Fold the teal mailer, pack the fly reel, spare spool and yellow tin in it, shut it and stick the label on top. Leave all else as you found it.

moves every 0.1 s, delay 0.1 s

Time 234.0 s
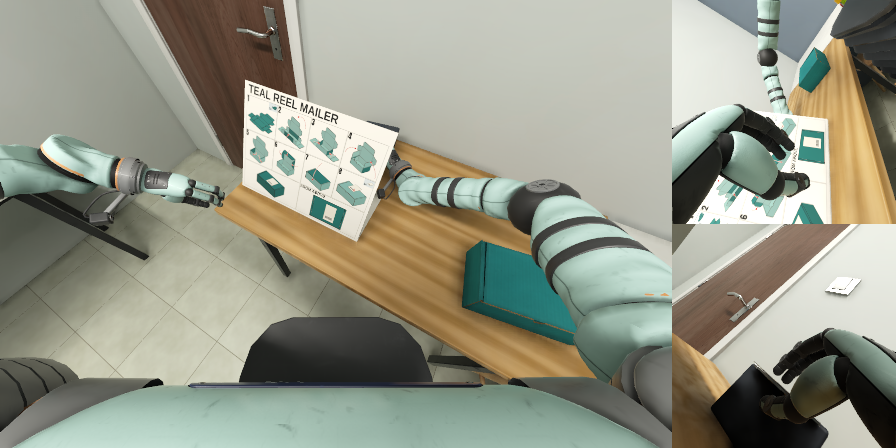C560 R531628390467557575477418552024t513521604i518558605m504558605e584577298 L434599320538590519408537509027t513481605i518441605m503441605e371527261 E500553

R501496499
Rt500504500i500496500m500495500
R500498499499500500500t500504500i500496500m500495500
R500498499t500504500m500495500
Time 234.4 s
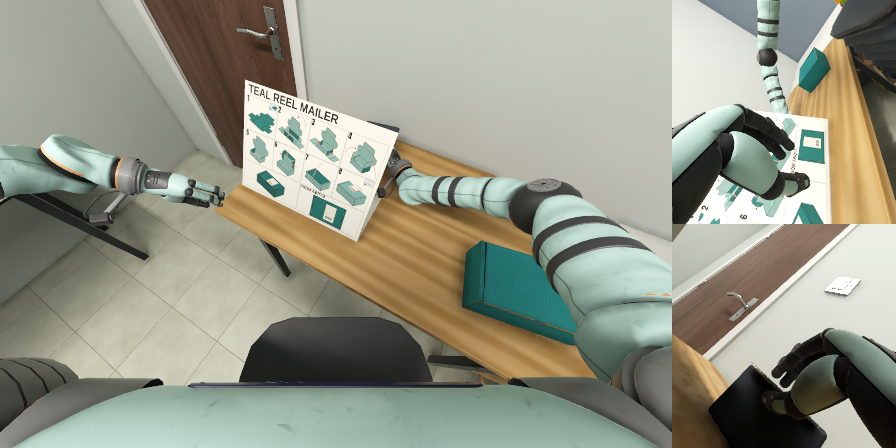C560 R531628391467557575477418552013t513526604i518553605m504552605e584577299 L434599320538590519408537509027t513481605i518441605m503441605e371527261 E500553

Rt500504500i500496500m500495500
Rt500504500i500496500m500497500
Rt500504500i500496500m499500500
Rt500505500i500496500m500501499
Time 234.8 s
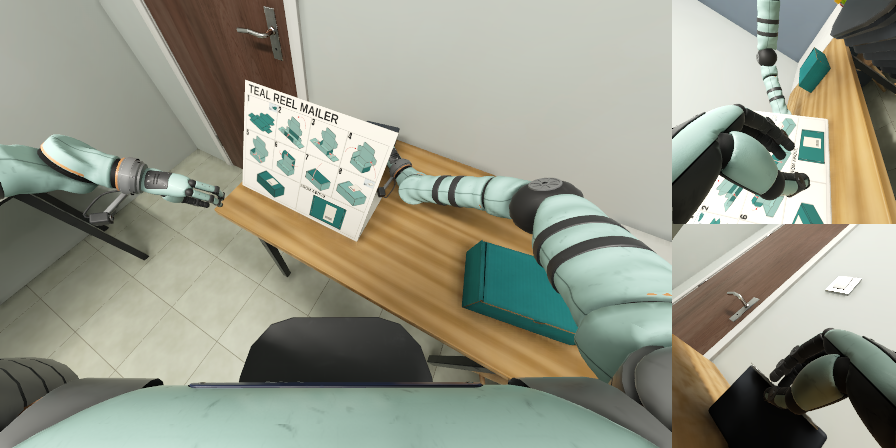C560 R531627391467558575477418553005t513531605i518548605m504549606e584576299 L434599320538590519408537509027t513481605i518441605m503441605e371527261 E500553

Rt500505500
Rt500502499i500499499m500498499
Rt501509497i499494498m500496499
Rt501516493i499490496m500493498
Rt502520491i499487494m500492497
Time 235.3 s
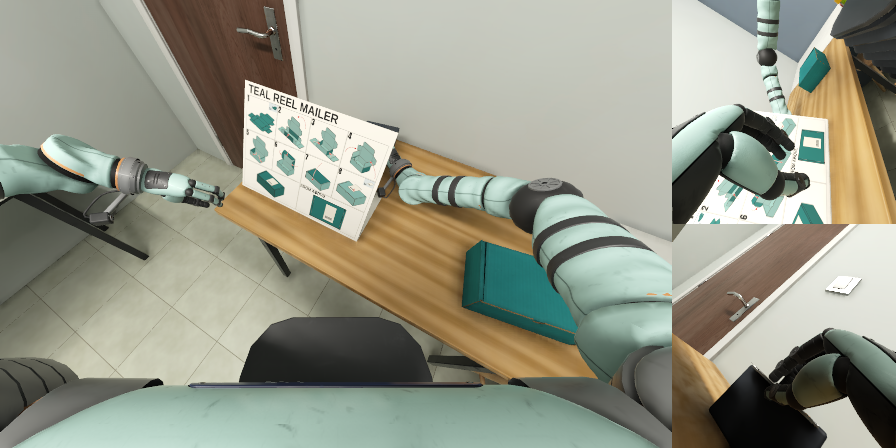C560 R531628391467558575477418553003t513533605i518548605m503549605e584576299 L434599320538590519408537509027t513481605i518441605m503441605e371527261 E500553

hold
R501500499500500500500t502517492
R501499498t502516493
R501498497i499487495
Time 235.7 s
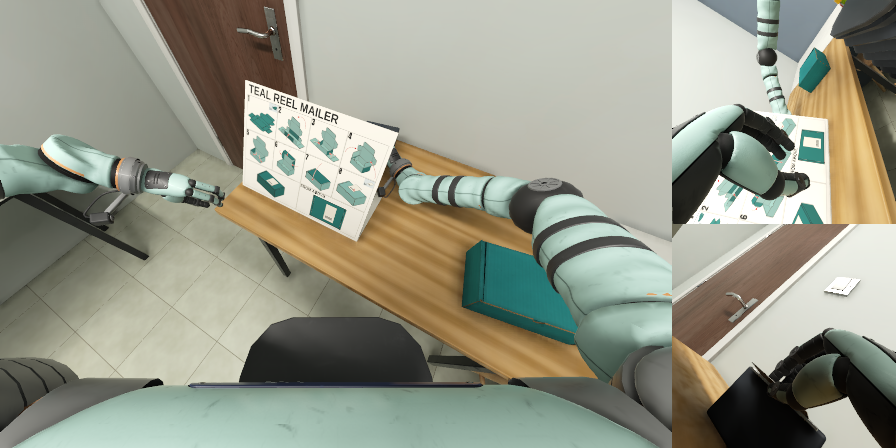C560 R531627391466557575477418552000t513536603i518547605m503548605e584576299 L434599320538590519408537509027t513481605i518441605m503441605e372527261 E500553

R500496497
R500493496
R500489494
R501486492
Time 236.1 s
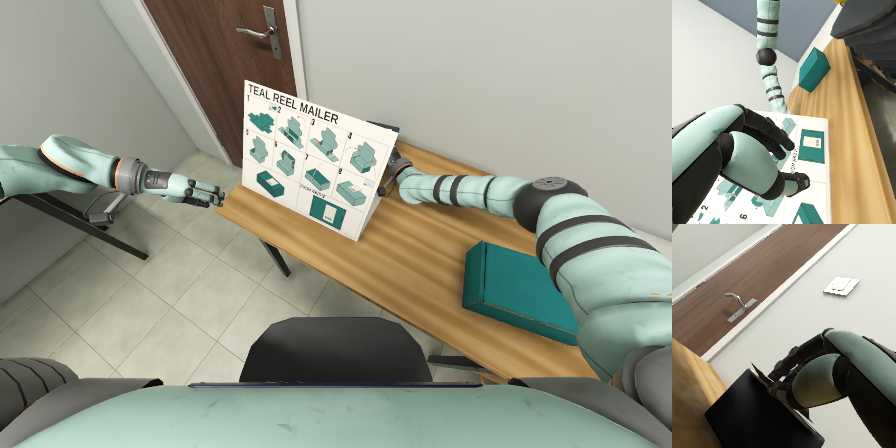C560 R531626390467557575477418552000t513537603i519545605m503546605e586575298 L434599320538590519408537509027t513481605i518441605m503441605e371527260 E500553

R504482492e513486500
R508479491e516483499
R514476490e520481496
R519473489t501513494m501493497
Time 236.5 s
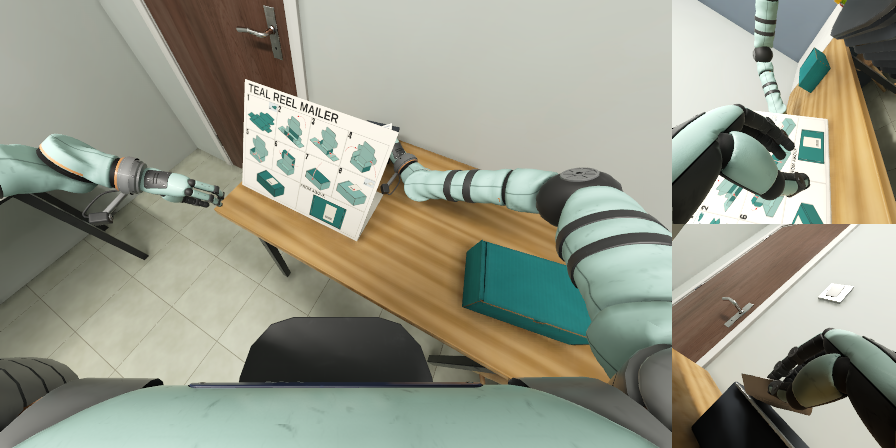C560 R533619387467558575477418553000t513537603i519545605m503546605e592569298 L434599320538590519408537509027t513481605i518441605m503441605e371527261 E500553

R524470488
R527468487
R530467487
R533467487
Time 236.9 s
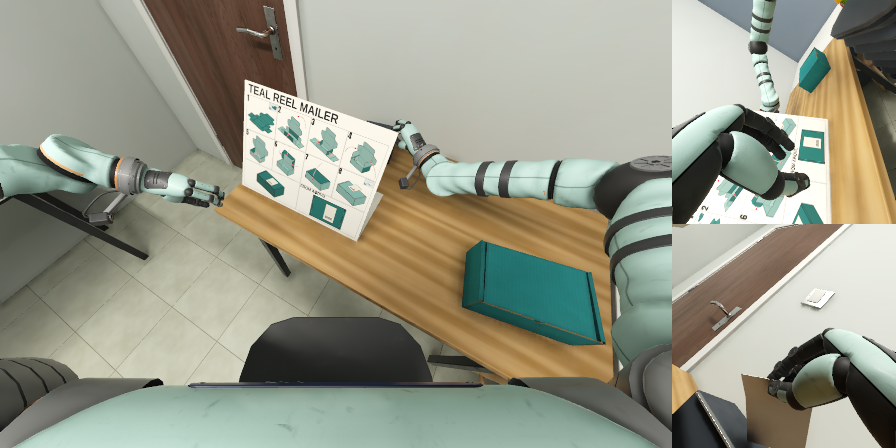C560 R543606382467558575477418553000t513537603i519544605m503546605e604559293 L434599320538590519408537509027t513481605i518441605m503441605e371527261 E500553

R536470487
R534475488
R521486492
R507495497
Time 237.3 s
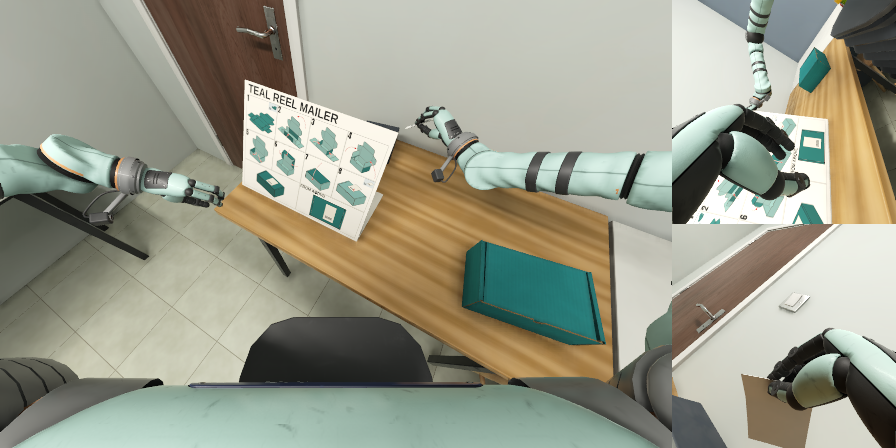C560 R557594376467557575477418553000t513537603i519544605m503546605e616549283 L434599320538590519408537509027t513481605i518441605m503441605e371527261 E500553

hold
hold
hold
B500500499
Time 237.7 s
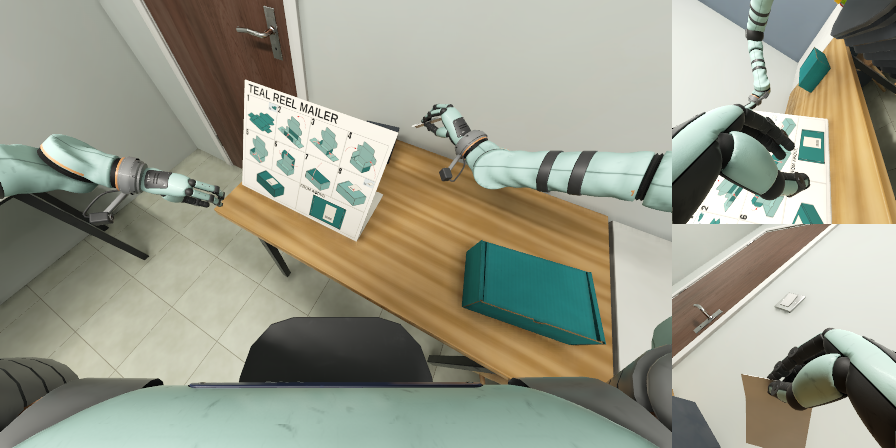C560 R559593376467557575477418553000t513537603i519544605m503546605e617548281 L434599320538590519408537509027t513481605i518441605m503441605e371527261 E500553

B499496492
B497489478
B494481462
B492474449
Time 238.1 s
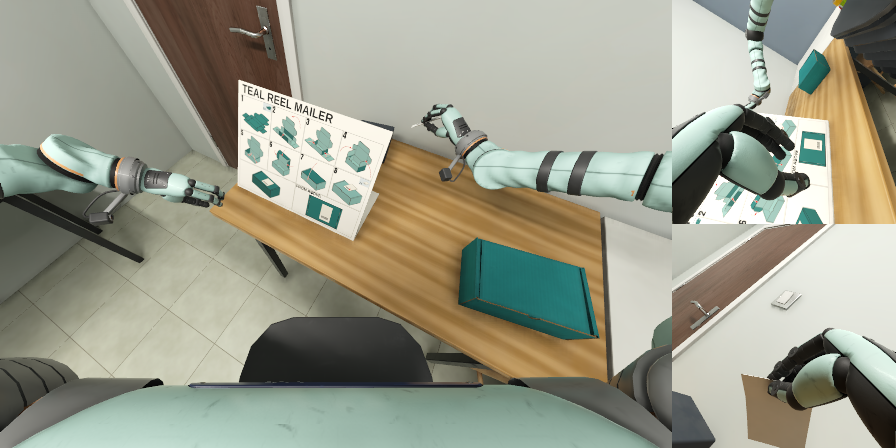C560 R560593376467558575476418553000t513537603i519544605m503546605e619548281 L434599320539590519408538509027t513481605i518441605m503441605e373527261 E500553

Rt502513495m501493496 B491469440
B490467434
B489466431
B489467433
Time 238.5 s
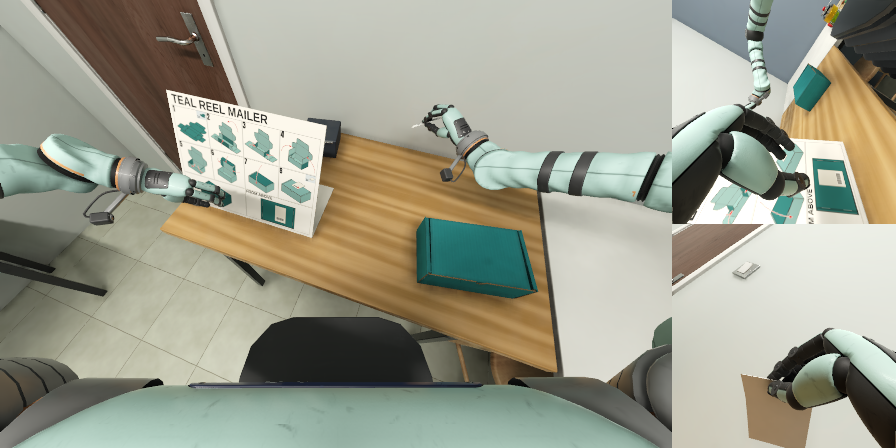C561 R559593376467557575477418553000t513537603i519544605m504546604e616548281 L434599320538591519407537509027t513481605i518441605m503441605e371527260 E500553

B491471441
B493475450
B495481463
B497489478
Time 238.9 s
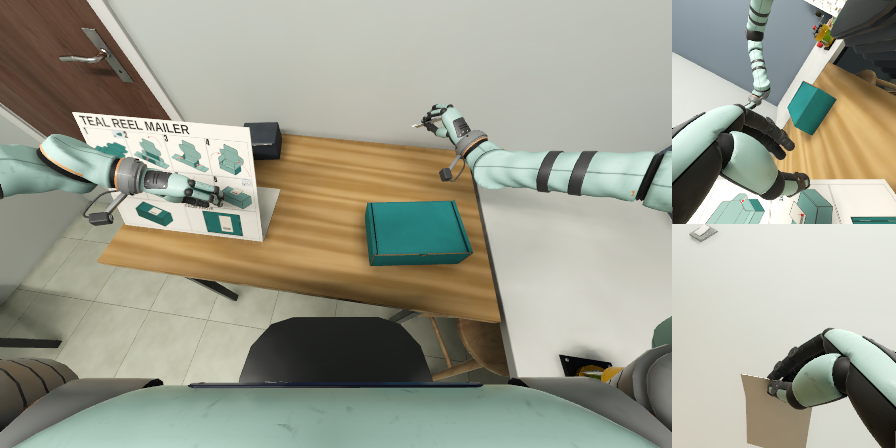C560 R559593376466557575477418552000t513537603i519544605m505546604e616548282 L433599320538591519407537509027t513481605i518441605m503441605e370527261 E500553

hold
hold
hold
hold
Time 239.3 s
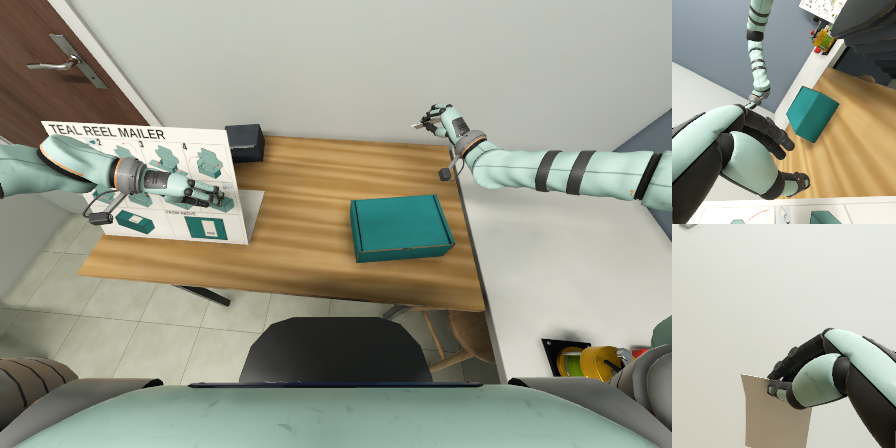C560 R558593376466557575477418552000t513537603i519544605m505546604e616548282 L433599320538591519407537509027t513481605i518441605m503441605e371527261 E500553

hold
hold
hold
hold
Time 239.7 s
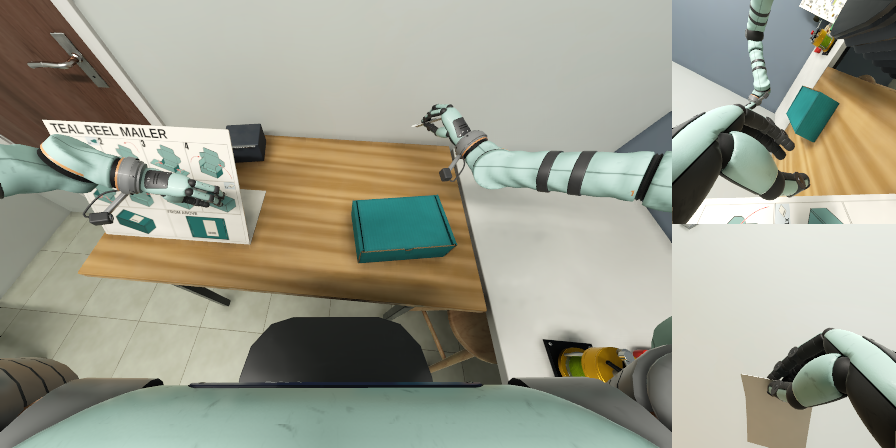C560 R559593376467557575477418552000t513537603i519544605m505546604e617548282 L434599320538591519407537509027t513481605i518441605m503441605e371527261 E500553

hold
R497495483498498505500 L517500501499502501500
R496493467497497510500 L536501502498503502500
R496494458496496512500t503513494m499493495 L547501503497504503500
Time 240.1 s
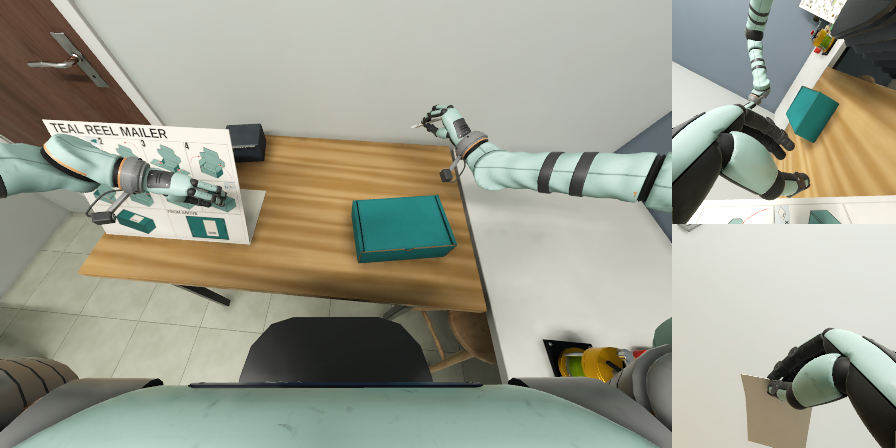C560 R558592373464557574479418553000t513537603i519544605m505546604e618548280 L437599320538591518407537510027t513481605i518441605m503441605e373527263 E500553

R495496453496495513500 L551501504497504504500
R494497451496495514500 L551502504498504503500
R493498451495494514500 L551503504498504502500
R492499451495494514500e510497481 L551503504497504503500
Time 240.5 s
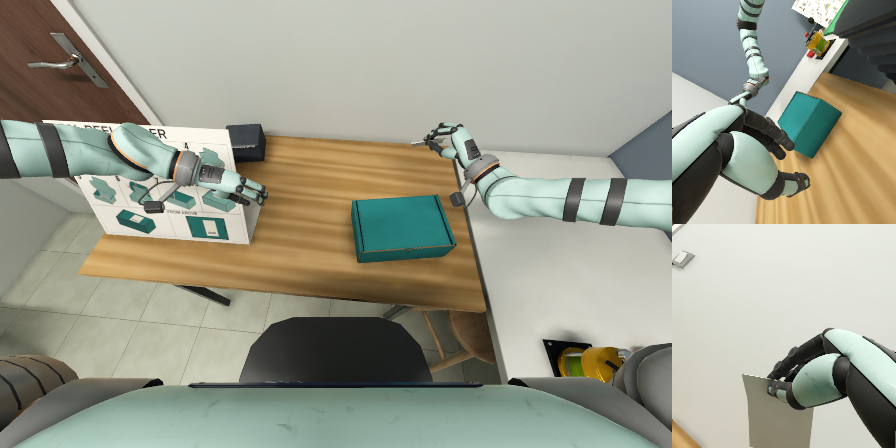C560 R555591353449553568491419557000t513537603i519544605m503545603e624546270 L458601322534593512406532514027t513481605i518441605m503441605e380527278 E500553

R493500451496495513500e508498483 L550503504498504503500
R493502454496495513500 L551503504498503502500
R493504458496495512500i497488494 L551503504498503502500
R495506466497496509500 L551504504498504503500
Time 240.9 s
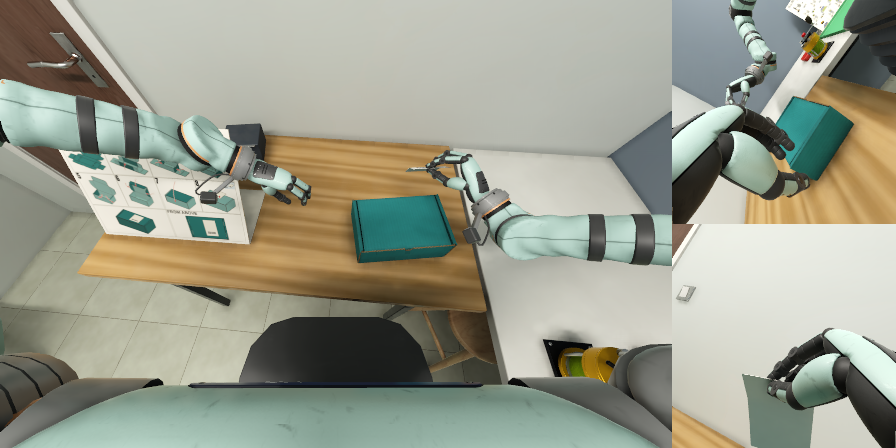C560 R551591332435546560503422562000t513537603i519544605m503545603e628546261 L480603323530595506406529518027t513481605i518441605m503441605e396527294 E500553

R496507475498497507500 L550504504498504503500
R497504486i502490495m501495497 L549505504498503502500
L548506504498503502500
L540507504498503502500
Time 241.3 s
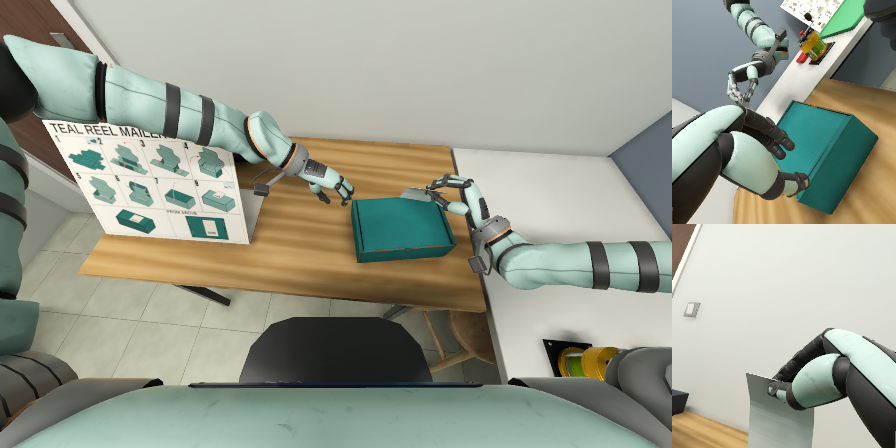C560 R549594322428541556508424565000t513537603i514545604m503543602e629548258 L502606325526597500406525523027t513481605i518441605m503441605e416528306 E500553

Rt500513495i500488495m501496499 L530508502
L516504501
L504500500
hold
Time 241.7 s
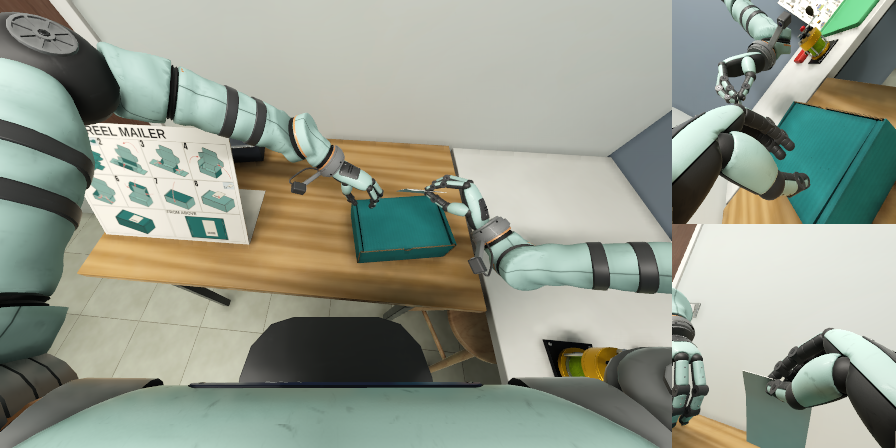C561 R549594321428541556508425565000t515536604i519544604m504544603e629548258 L516609326524597497406524525027t513481605i518441605m503441605e430531309 E500553

hold
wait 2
R499499499
hold
hold
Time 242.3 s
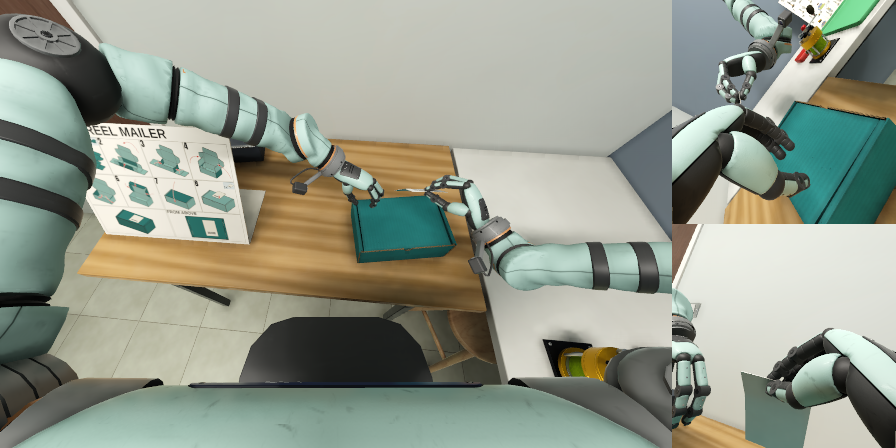C560 R549594321428541556508424565000t514536604i520544604m504544604e629548258 L516609326524597497406524525027t513481605i518441605m503441605e430531310 E500553

R500514497503497498500
R501529495506494496500
R501528495504495497500
R501522496t499514493m500495497
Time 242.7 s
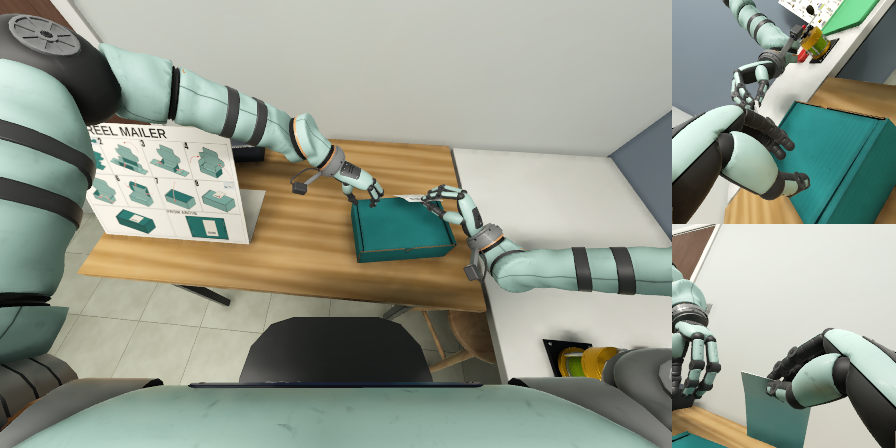C560 R549603320426540554502421561000t514536604i520544604m504544604e629553260 L516609326524597498406524525027t513481605i518441605m503441605e430531310 E500553

R500519492500500499500
R499518487 L501498499
R500519485e497513502 L515499501500500502500
R501520486 L531500504501500504500
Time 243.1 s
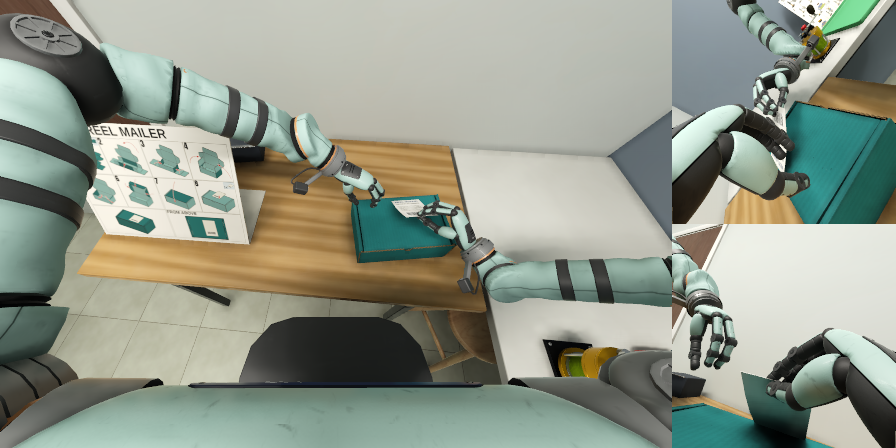C560 R550612316426541554501421561000t514536603i519544604m504544603e628560260 L518609326524597497406524525027t513481605i518441605m503441605e431531310 E500553

R501519489 L544504508502500507500
R501516491 L551508510503499510500
R500511494 L547511510504499511500
R499507496 L538513509504499511500
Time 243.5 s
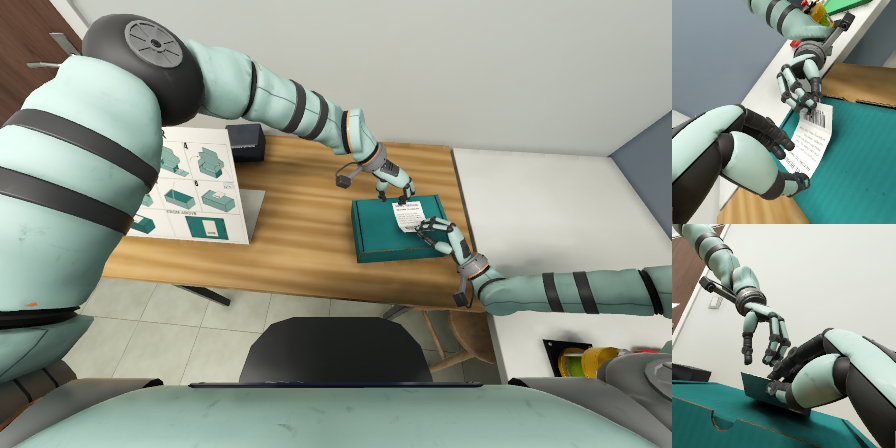C561 R550620312426541554501421561000t514536603i519543604m504544603e626566260 L537613330511599500404511525027t513481605i518441605m503441605e453531309 E500553

L525515506503499508500
L514516503502499504500
L505515501
L500513499501500500500
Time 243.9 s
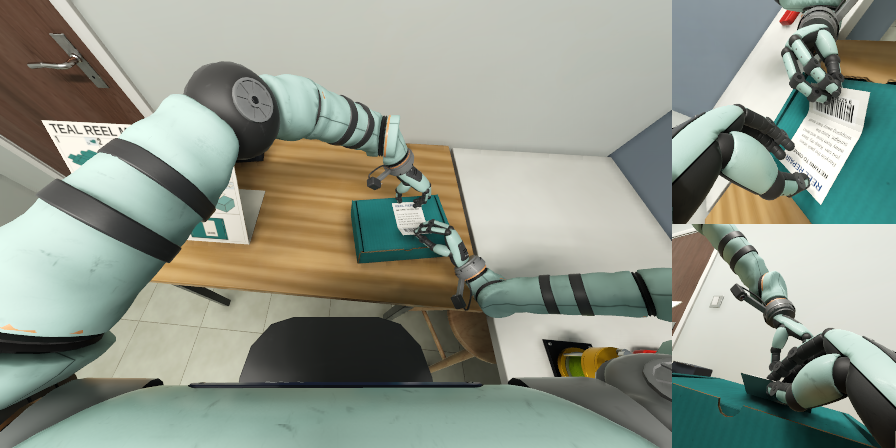C560 R550622312426541554501421561000t514536603i519543604m504545604e625567260 L547620333501600503403500525027t513481605i518441605m503441605e472538304 E500553

L499509499
L499507499
L499506498
L499507498
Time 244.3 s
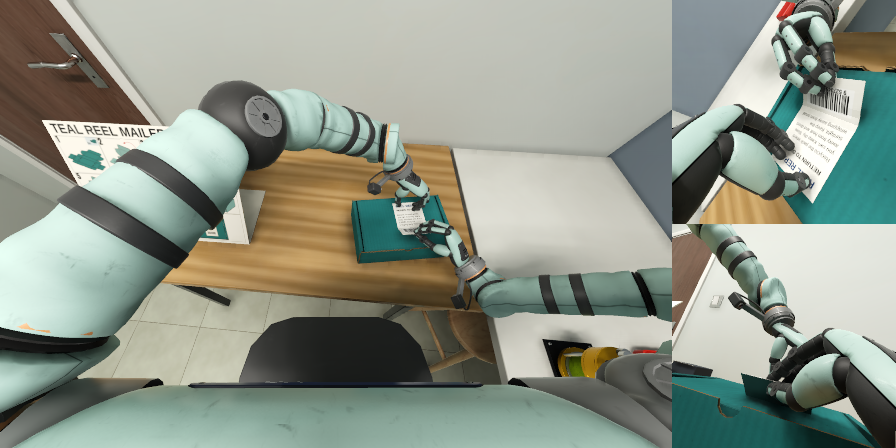C560 R550622312426541554501421561000t513536603i519543604m504544603e626567260 L547623333501600504403500524027t513481605i518441605m503441605e474542304 E500553

L499508499t500499500
Lt500499500
hold
Lt500498500
Rt501511496i498492496m500496498
Rt500504499i499497499m500499499 Li499500501
